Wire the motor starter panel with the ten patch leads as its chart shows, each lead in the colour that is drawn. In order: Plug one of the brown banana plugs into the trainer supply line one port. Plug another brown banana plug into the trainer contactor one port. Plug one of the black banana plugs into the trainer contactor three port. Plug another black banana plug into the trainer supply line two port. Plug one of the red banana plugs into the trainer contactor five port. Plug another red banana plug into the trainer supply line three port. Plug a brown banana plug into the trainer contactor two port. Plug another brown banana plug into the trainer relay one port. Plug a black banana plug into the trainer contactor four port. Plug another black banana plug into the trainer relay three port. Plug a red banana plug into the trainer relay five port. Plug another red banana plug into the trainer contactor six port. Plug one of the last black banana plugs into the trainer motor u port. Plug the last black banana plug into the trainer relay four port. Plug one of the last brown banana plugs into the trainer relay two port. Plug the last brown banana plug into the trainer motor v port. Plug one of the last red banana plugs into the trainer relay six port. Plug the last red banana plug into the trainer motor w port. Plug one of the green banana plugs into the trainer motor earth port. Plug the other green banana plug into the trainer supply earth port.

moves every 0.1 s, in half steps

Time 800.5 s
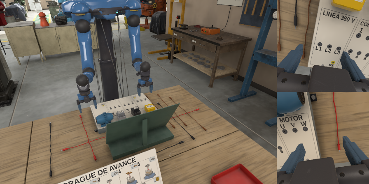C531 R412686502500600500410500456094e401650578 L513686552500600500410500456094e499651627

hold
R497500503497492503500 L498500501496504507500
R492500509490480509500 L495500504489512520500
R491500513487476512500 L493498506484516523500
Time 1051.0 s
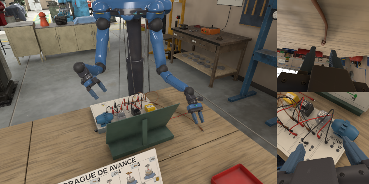C531 R437662511557579476462500408094e421647597 L604706481520561424597500526036e551654595

L508526464
L507516475
L504510484
L502508493
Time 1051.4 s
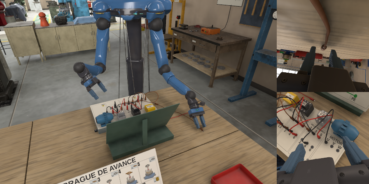C531 R437662511557579476462500408094e421647597 L605710476520561424597500526036e555651588

L500506500
L501506502
L500504500
hold
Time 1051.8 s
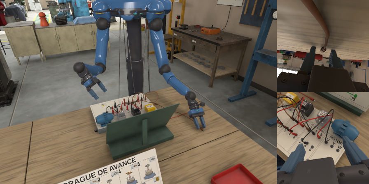C531 R437662511557579476462500408094e421647597 L606711476520561424597500526036e555651587

L500500500
hold
hold
L501500502500500500464
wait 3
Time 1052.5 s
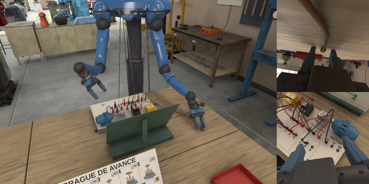C531 R437662511557579476462500408094e421647597 L606711476520561424597500526028e555651587

L498498501
hold
hold
hold
L500496500
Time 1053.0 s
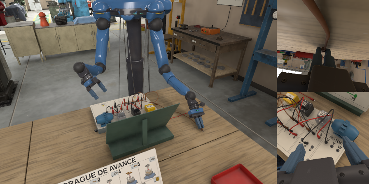C531 R437662511557579476462500408094e421647597 L605711476520561424597500526010e555651587

L499476504
L498456507501502498500
L494456500507508488500
L484464488512516478500
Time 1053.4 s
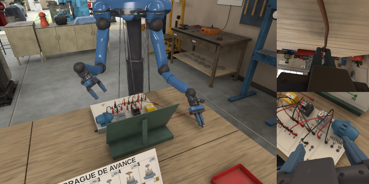C531 R437662511557579476462500408094e421647597 L605704477521562425597495523010e553652589

L454448478510524476500
L425426472502530479500
L410414478499530482500
L409410487497530484500
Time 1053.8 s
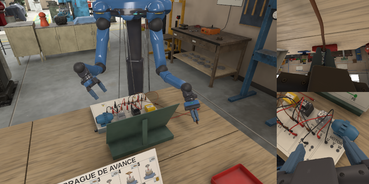C531 R437662511557579476462500408094e421647597 L590689472516562423597478503010e549653590

L408410493498528486500
L408410498498528486500
L407412502496528485500
L407414504494528485500
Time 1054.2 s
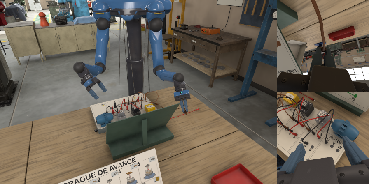C531 R437662511557579476462500408094e421647597 L570669471507559419592466483010e544655593

L406414506496528487500
L405416509496528487500
L403416511494528485500
L402416514494528485500
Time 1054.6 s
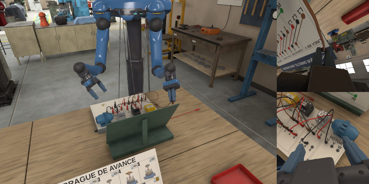C531 R437662511557579476462500408094e421647597 L549650474496555417582455466010e540655592

L402416514492528486500
L400418514492530486500
L398420515492530486500
L399422517492530488500
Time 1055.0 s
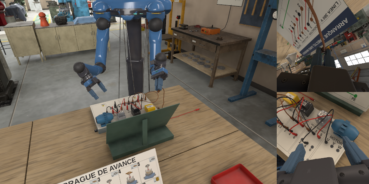C531 R437662511557579476462500408094e421647597 L527632477484551416567443453010e536653588

L397424517490530488500
L397426519490530486500
L396426522490528486500
L396424522488528487500
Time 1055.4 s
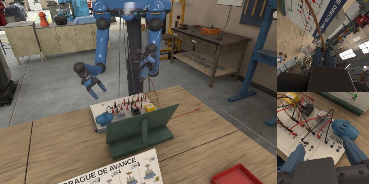C531 R437662511557579476462500408094e421647597 L504615482471547417549433445010e529650580

L397426524488530489500
L397426526488530489500
L398426528488528489500
L398426529489528491500
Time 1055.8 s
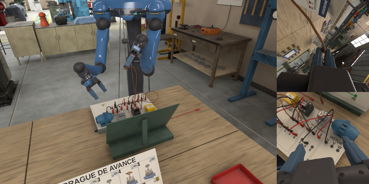C531 R437662511557579476462500408094e421647597 L481599487457543421530424442010e519643570

L399426531487528491500
L400426535487526491500
L403426539487524491500
L410428541488524493500
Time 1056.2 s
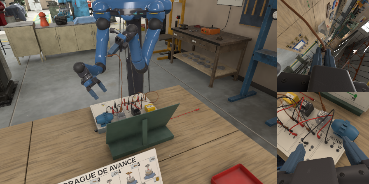C531 R437662511557579476462500408094e421647597 L458582495445539426513417446010e505633564

L421434537490522495500
L433442534491518496500
L446452530493516496500
L458460527493512498500
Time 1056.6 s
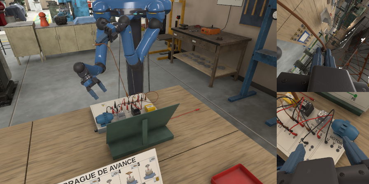C531 R437662511557579476462500408094e421647597 L443569503436537432502413451010e494624561

L477478515496506499500
L493494504
L500498500500502500500
hold
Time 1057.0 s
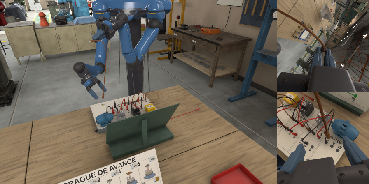C531 R437662511557579476462500408094e421647597 L439566505434536434500412452010e492622561

R500500500
L501500502
hold
hold
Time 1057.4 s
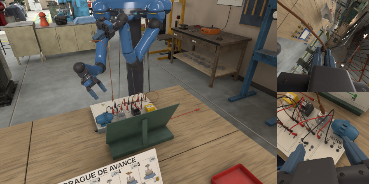C531 R437662511557579476462500408094e421647597 L439567505434536434500412452010e492622561

hold
hold
hold
hold
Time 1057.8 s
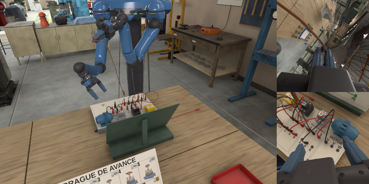C531 R437662511557579476462500408094e421647597 L439567505434536434500412452010e492622561

hold
hold
hold
hold
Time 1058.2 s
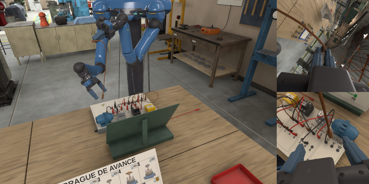C531 R437662511557579476462500408094e421647597 L439567505434536434500412452010e492622561

hold
hold
hold
hold
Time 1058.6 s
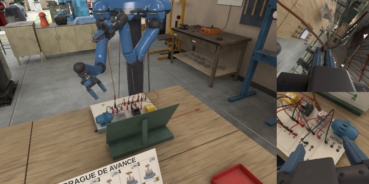C531 R437662511557579476462500408094e421647597 L439567505434536434500412452010e492622561

hold
hold
hold
hold
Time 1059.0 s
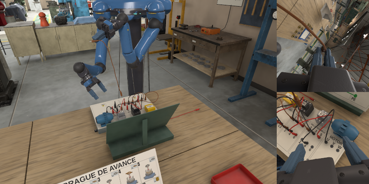C531 R437662511557579476462500408094e421647597 L439567505434536434500412452010e492622561

hold
hold
hold
hold
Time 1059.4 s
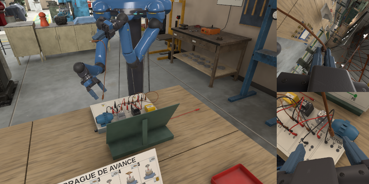C531 R437662511557579476462500408094e421647597 L439567505434536434500412452010e492622561

hold
hold
hold
hold
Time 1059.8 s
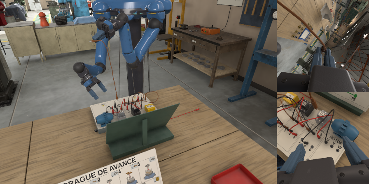C531 R437662511557579476462500408094e421647597 L439567505434536434500412452010e492622561

hold
hold
hold
hold
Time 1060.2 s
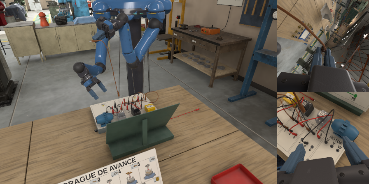C531 R437662511557579476462500408094e421647597 L439567505434536434500412452010e492622561

hold
hold
hold
hold
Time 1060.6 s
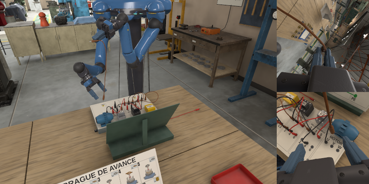C531 R437662511557579476462500408094e421647597 L439567505434536434500412452010e492622561

hold
hold
hold
hold
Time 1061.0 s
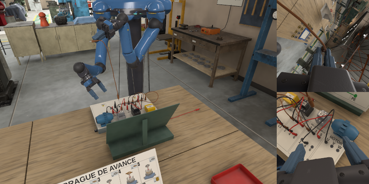C531 R437662511557579476462500408094e421647597 L439567505434536434500412452010e492622561

hold
hold
hold
hold
